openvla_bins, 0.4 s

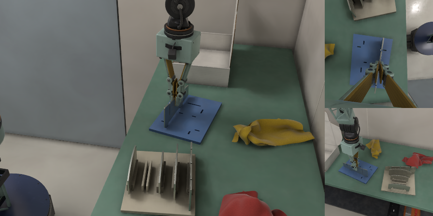R 47 -33 1220, -1 82 58, -91 -24 33, 3. Camera 743, 1 -82 -57

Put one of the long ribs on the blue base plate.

127 129 129 128 128 128 0
